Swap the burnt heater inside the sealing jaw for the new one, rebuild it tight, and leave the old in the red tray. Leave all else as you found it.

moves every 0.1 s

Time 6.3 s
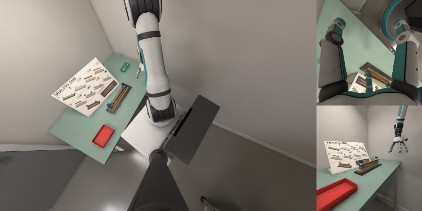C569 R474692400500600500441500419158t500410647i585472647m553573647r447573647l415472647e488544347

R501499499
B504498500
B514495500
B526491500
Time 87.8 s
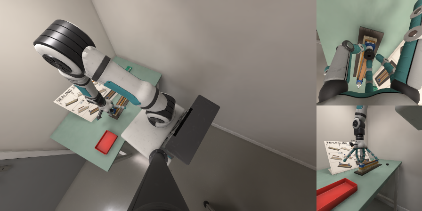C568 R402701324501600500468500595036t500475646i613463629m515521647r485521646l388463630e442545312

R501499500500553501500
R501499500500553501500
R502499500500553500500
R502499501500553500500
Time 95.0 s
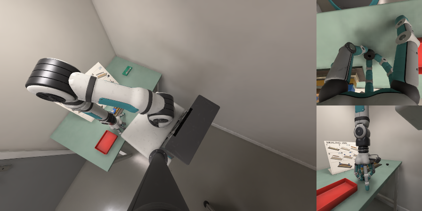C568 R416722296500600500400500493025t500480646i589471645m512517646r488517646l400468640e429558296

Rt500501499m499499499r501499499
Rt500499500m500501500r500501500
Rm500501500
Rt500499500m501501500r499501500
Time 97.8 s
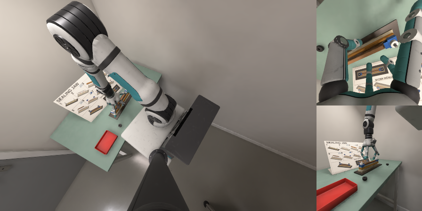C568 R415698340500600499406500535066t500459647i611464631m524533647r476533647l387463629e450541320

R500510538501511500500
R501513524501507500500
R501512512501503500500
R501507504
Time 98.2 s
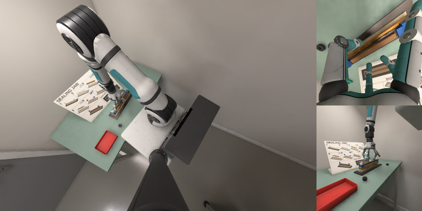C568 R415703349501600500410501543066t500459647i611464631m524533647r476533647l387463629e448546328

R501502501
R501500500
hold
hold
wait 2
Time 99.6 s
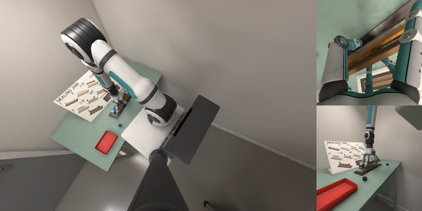C568 R415716349501600500410500544066t500459647i611464631m524533647r476533647l387463629e441556332

R501500500
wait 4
Rt500504500i502499498m498497500r503497500
Rt500505500m497495500r504495500
Rt500505500
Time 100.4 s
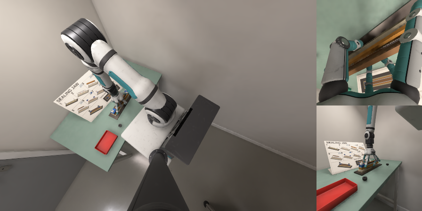C568 R415716349501600500410500544058t500463647i611464631m522530647r478530647l387463629e441556332

Rt500505500m497495500r503495500
Rt500505500m497495500r504495500
Rt500505500m496495500r501499500
Rt500505500m500500499r500500499
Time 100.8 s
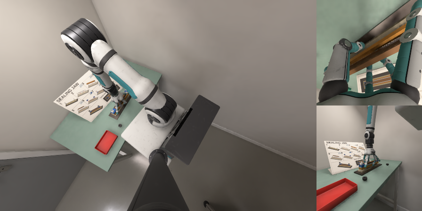C568 R415716349500600500410500544050t500469647i611464631m519527648r480528648l387463629e441556332

Rt500505500
Rt500505500
Rt500505500
Rt500505500
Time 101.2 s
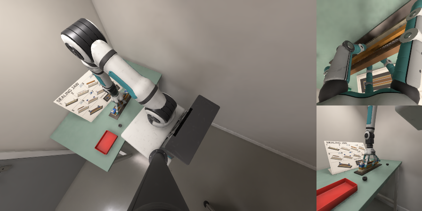C568 R415716349501600500410500544047t500475647i611464631m520529647r480529647l387463629e441556332

Rt500505500
Rt500505500
Rt500505500
Rt500506497m497495498r503495498l501500501
Rt500517489i499500501m490485493r510485493l504501504
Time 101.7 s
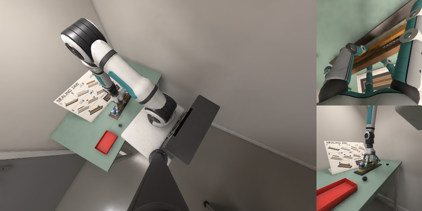C568 R415716349501600500410501544044t500480647i611464631m520529646r480529647l387463629e441556332

Rt500527480i496501503m484477487r516476486l506502505
Rt500530478i493502506m483475485r517474485l506502506
Ri494502505l506502505
Ri494502505m486476486l506502505
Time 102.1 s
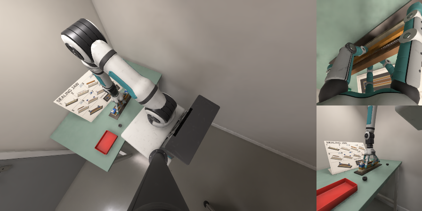C568 R415716349501600500410500544038t500481645i606465636m516527645r484527645l394465635e441556332

R501496500i495502504m487476487r513475486l506502505
R502492500l506502504
R502487500
R502484500500500501500i498501501m488475486r512475486l502501501
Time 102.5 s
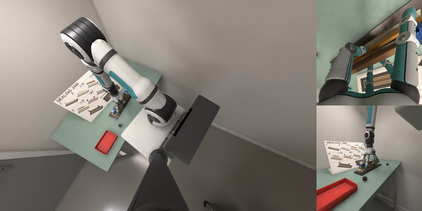C568 R416714348501600500410501544038t500481645i601467639m516527645r484527645l401468640e442555331

R502483500l504501502
R501480500m489475486l505502503
R501480500i497501502r511474486l505502503
R502481500i495501503l504502502
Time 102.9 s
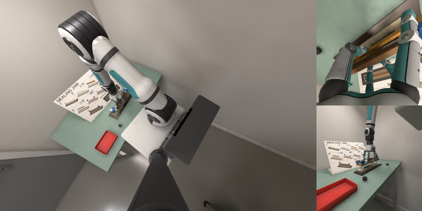C568 R415708348500600500410500544038t500481646i599468640m516526645r484527645l405469643e446549329

R502483500
R501483500i498501501m489474486l503501501
R501483500i498501501m490474486r510474486l503501501
R501483501
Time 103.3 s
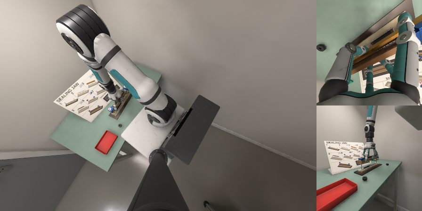C568 R415702348500600500410500544038t500481646i594469643m517526645r484526645l409471644e449545327

R502484501
R502486500i498501501r510473486
R501489500
hold
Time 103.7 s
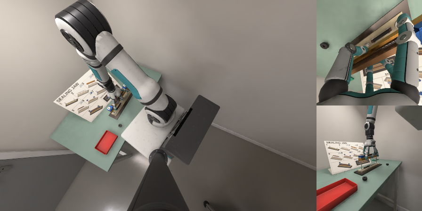C568 R415697348500600500410500544038t500481646i593470644m517526645r483526645l411471645e452542326

hold
Ri498500501m491473486r509473486
hold
hold
R504493499
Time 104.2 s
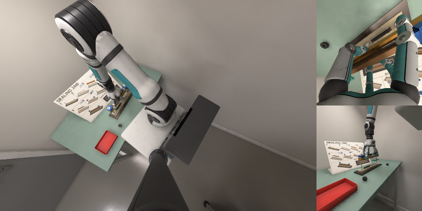C568 R415697349500600500410500544038t500481646i591470645m517526645r483526645l411471645e452542326

R508491497
R513496495m492474486r508474486
R518503492
R523511490
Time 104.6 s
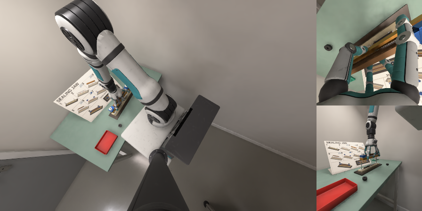C568 R420697346500600500410500544038t500481646i591470645m517526645r483526645l411471645e453541325

R526516488
R527520488500499500500
R525521489m493474487r507473487
R524523489
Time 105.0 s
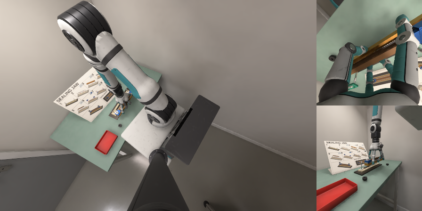C568 R430707341500600500410500543038t500480646i591470645m517526645r483526645l411471645e450545328

R522524490
R516523493
R510520496
R505515498
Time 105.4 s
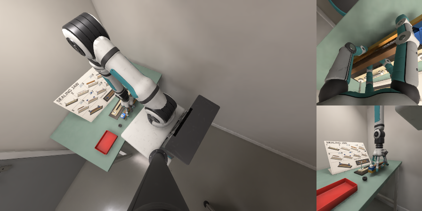C568 R437718338500600500410500543038t500480646i591470645m517525645r483525646l411471645e444554333

R503510499m494473487r507474487
R501506500
R502503500
R501500500
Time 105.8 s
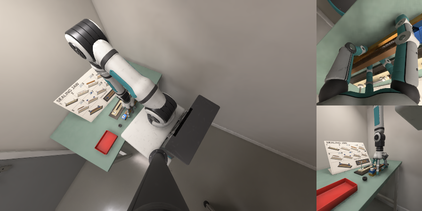C568 R437723338500600500410500543038t500480646i591470645m517525645r483525646l411471645e441558335

hold
Rm494474487r506474487
hold
R501500500t500524485m492481491r508481491
Rt500509496m499493498r501493498
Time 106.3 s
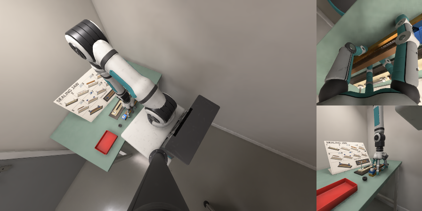C568 R437723338500600500410500543038t500480646i591470645m517525645r483526646l411471645e441559335

Rt500499500m501500500r499500500
Rm501500500r499500500
Rt500499500m501500500r499500500
R502500500t500499500r499500500
Rt500497500m502502500r498502500
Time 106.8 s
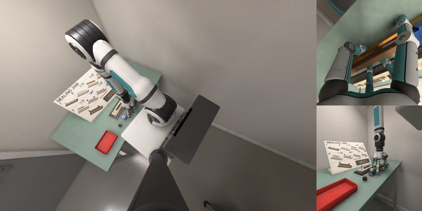C568 R437723338500600500410500543043t500478646i591470645m518527646r482527646l411471645e441558335

Rt500490500i507498496m506506500r495505500l492497496
Rt500481500i513496492m509510500r491510500l487495492
Rt500478499i513496492m511513500r489512500l487495492
Rt500481499i512496491m510511500r490511500l487496491
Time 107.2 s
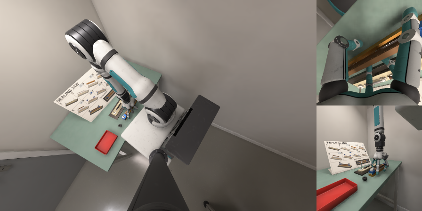C568 R437723338500600500410500543073t500457646i603467638m527537646r473537646l399467638e441558335

Rt500493500i510497492m508509500r492508500l490497493
Rt500503501i508497493r495505500l492498494
Rt500506501i506498495m502503500r498503500l494498495
Rt500505501m500500501r500501501
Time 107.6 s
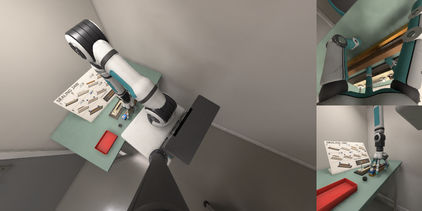C568 R437723338500600500410500543084t500457646i612463630m532543646r468543646l389464631e441559335

Rt500500501m501502501r499502501
Rt500502500m497497501r503497501
Rm495494500r505494500
Rm493491500r508491500
Rt500505499m497497500r503497500
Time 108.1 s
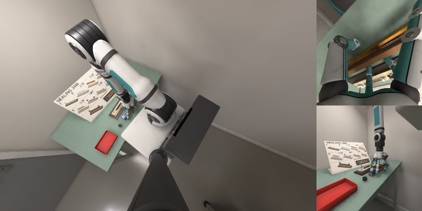C568 R437723338500600500410500543076t500459647i613463629m529539646r472538647l388464630e441558335

Rt500518494i498501502m491489497r509489497l504501503
Rt500529487i495502505m485480492r515480492l506502505
Ri493503506m485479491r515479491l506502505
Rt500483506i502500498m503504503r496504503l496499497
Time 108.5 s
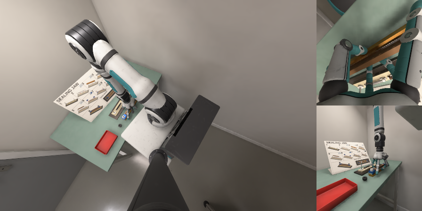C568 R437723338500600500410500543040t500479639i609465633m518526643r482526643l392465634e441559335

Rt500476508m507508505r492508504
Rt500474508i505498495m508510505r491510505
Rt500492502m504505502r495506502
R501499501m503504501
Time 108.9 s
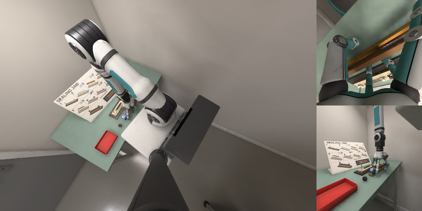C568 R437723338500600500410500543069t500455647i612464629m524533647r475533647l387463629e441558335

R501494501
R501485500t500502499
R501474499t500502499m500499499r501499499
R501468500m499498499r502498499
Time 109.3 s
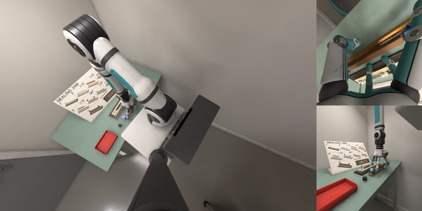C568 R437717338500600500410500543070t500458647i613463629m526535647r474535647l387463629e445553333

R501471500t500501500
R501479501m499499500
R501490500
hold
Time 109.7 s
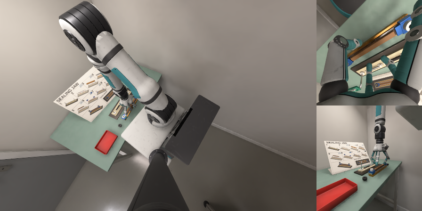C568 R437708338500600500410500543067t500459647i613463629m524533647r476533646l387463629e450545329

R501499500
hold
hold
Rt500493502m504506502r496505502
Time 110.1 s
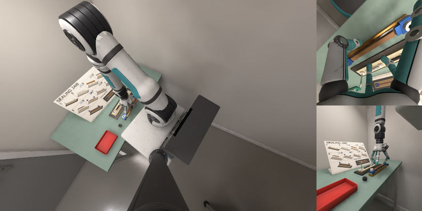C568 R437708338500600500410500543067t500459647i613463629m524533647r476533647l387463629e451545329

Rt500477504m513518504r487518504
Rt500461502m521529502r480528502
Rt500461499m522530499r476533498
Rt500476497m517524496r482524496
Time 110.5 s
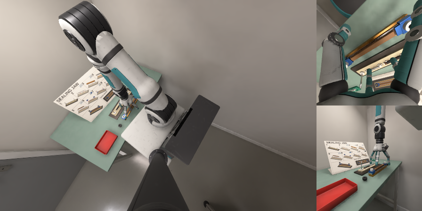C568 R437708338500600500410500543144t500417649i613463629m546563650r453564649l387463629e451545329

Rt500486496
hold
hold
Rt500501500r500501500
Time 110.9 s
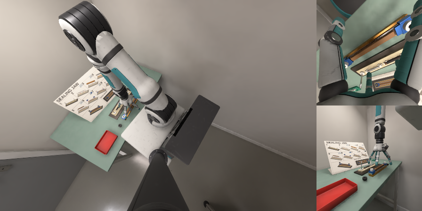C568 R437708338500600500410500543158t500409646i613463629m552573647r447572647l387463629e451545329

Rt500506500m499499500r501499500
R496498500t500510500m497496500r503496500
R489496500t500511500m495493500r505493500
R479495501t500511500m494492500r506492500
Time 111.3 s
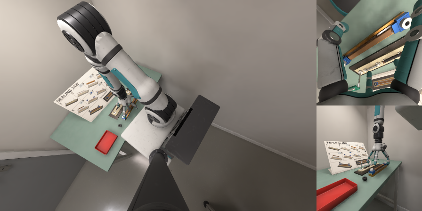C568 R433707338500600500410500543147t500420647i613463629m548567647r451567647l387463629e450544328

R471494501t500508500m494492499r506491499
R462493501t500506500m494492500r506491500
R458494500t500504500m494492500r506491500
R461498500t500504500m494491500r507491500
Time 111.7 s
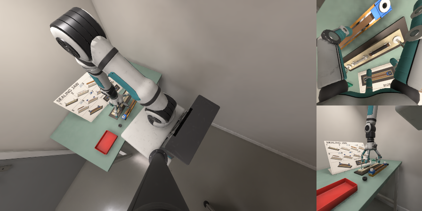C568 R417705339500600500410500543125t500429647i613463629m541557647r459556647l387463629e447545324

R469502500t500505500m494491500r507491500
R480506501t500507500m494491500r507491500
R490508501t500508500m494491500r507491500
R497505500t500508500m493491500r507491500
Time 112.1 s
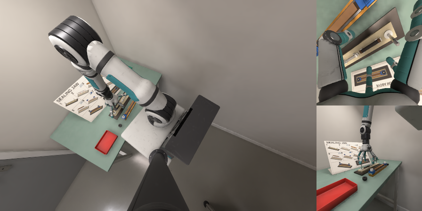C568 R409708339500600500410500543102t500437647i613463629m534546647r467545647l387463629e442549323

R500501500t500508500m493491500r507490500
Rt500508500m493490499r507490498
Rt500508500m493490495r507490494
R501500500500501500500t500509500m493490492r507491491
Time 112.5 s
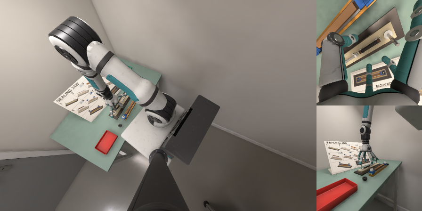C568 R409708339500600500410500543075t500447647i613463629m525534644r476533643l387463629e442550323

Rt500510500m494491489r506492489
Rt500511496m494492490r506492491
Rt500511493m494492494r506492495
Rt500511489m494492497r506491498
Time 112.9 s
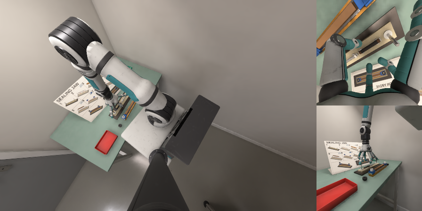C568 R409708339500600500410500544049t500461642i613463629m518524633r483523633l387463629e441550323

Rt500510489m496495499r503495499
Rt500510493m497496500r503496500
Rt500509497
Rt500507499m499498500r501499500
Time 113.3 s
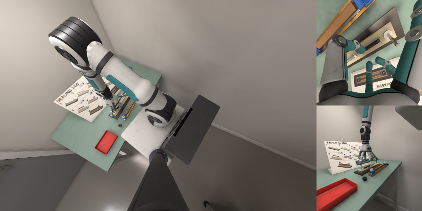C568 R409708339500600500410500544033t500473633i613463629m514519633r487518633l387463629e442550323

Rt500504500
Rt500499499i498501502m496495497r503495497l502500501
Rt500502500i501500500m499500500r500500499l501500500
R502504500r500501500
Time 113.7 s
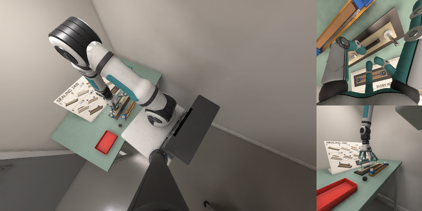C568 R409708339500600500410500544028t500475632i613464629m512517632r488516631l389464630e442550323

R502510500l498500499
R501515500m501501500
R501517500
R502518500
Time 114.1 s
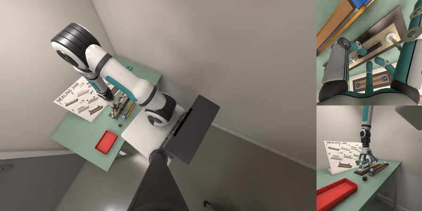C568 R409715339501600500410500544029t500477633i613463629m513518632r487518632l387464629e438555325

R502517500
R502514500
R501509500
R501504500
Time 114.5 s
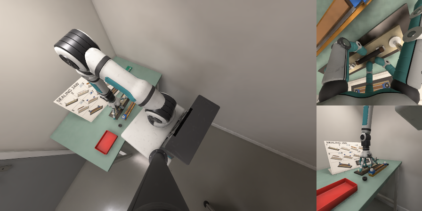C568 R409720339500600500410500544029t500477633i613463629m513518632r487518632l387464629e435560326

R501501500
hold
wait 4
Rt500503500m499498500r501498500
Rt500507500m496495500r503495500
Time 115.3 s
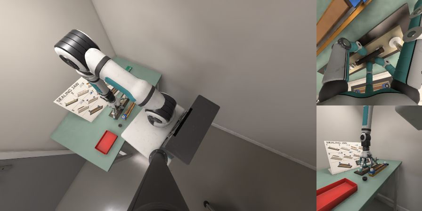C568 R409721339500600500410500544027t500479633i613463629m513518632r488518632l387464629e435560326

Rt500510500m495492500r505492500
Rt500505500m497496500r503496500
Rt500505500m497496500r503496500
Rt500503498i499500501m499498498r501498498
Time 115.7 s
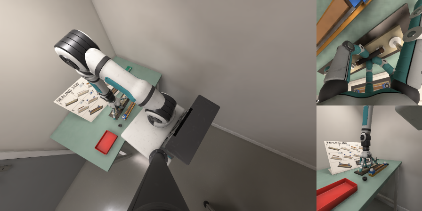C568 R409721339500600500410500544013t500486633i613463629m509512633r491512633l387464629e435560326

Rt500509493i497501503m495493494r504494494l503500502
Rt500513488i494502505m493490490r507490490l506501505
Ri493502506m493490491l506502505
Rt500512491i494502505m493489491r507489491l506502505
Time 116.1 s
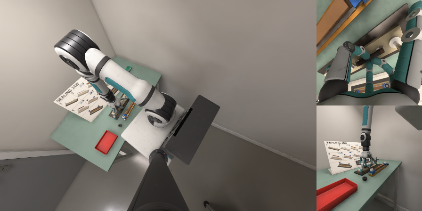C568 R409721339500600500410500544009t500489630i607465634m507511631r493511631l392465634e435560326

R501497500i494502505m493489491l506502505
R501492500i494502505l506502505
R501484500i494502504l506502504
R501476499t500510492i495501503m494490491l506502504
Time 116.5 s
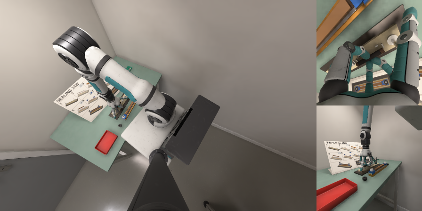C568 R409716338500600500410500544009t500489630i600468640m507511632r493511631l400467639e436558325

R501467495500503500500t500510493r506490492l506502504
R499459489500507500500t500509494i496501503m495490492l506502504
R498458481500511500500i495502503m495491492r505491492
R496463471500517500500i497501502
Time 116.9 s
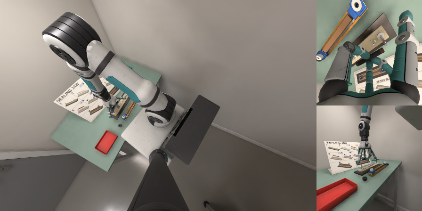C568 R408700332500600501416500555009t500489631i595469643m507511632r493511632l406469643e444545318

R494472462500522500500t500508494i501500499
R493482454499526500500t500508495i500500499m495492493r504491493
R493491450499529500500i499500500
R493498449499531500500i497501502
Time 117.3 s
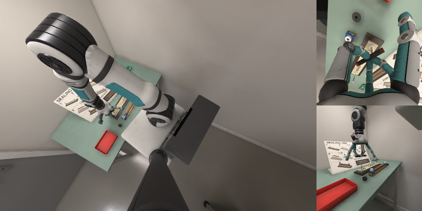C568 R404694313500600501444500583009t500489631i594469643m507511632r493511632l406470644e447539306

R492504448499531500500t500507495i495502502
R492509449499530500500
R492513449500530500500i498501501m496492493r504492493
R493516450500530501500i499500501
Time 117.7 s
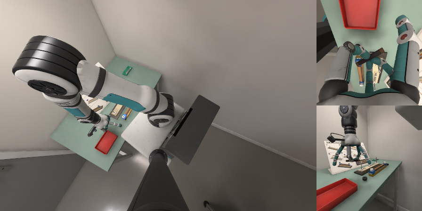C568 R400698291501600501485499599009t500489631i591471644m507511632r493511632l406470644e443542294

R493519451499529501500
R494522453499528501500
R493523458499526501500
R495522464499521500500
